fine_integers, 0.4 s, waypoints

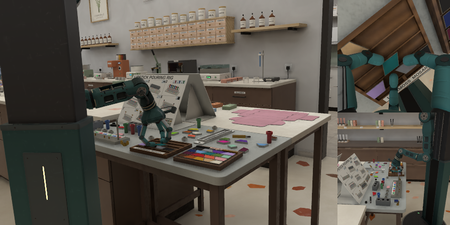R 204 -277 22, -18 -26 -95, -98 12 16, 41, tips 0 -29 136, 24 14 136, -25 14 136. Base. Camera -947 -469 362, 97 13 -18, 13 -99 -5
20433,-27657,2170,18996,-20937,1000,4050,0,-2920,13618,2413,1393,13576,-2475,1429,13631,0,0,0

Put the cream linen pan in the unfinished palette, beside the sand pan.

21510,-28275,3860,18951,-21059,891,4137,0,-2911,13618,2529,1445,13639,-2482,1445,13623,-13,0,1
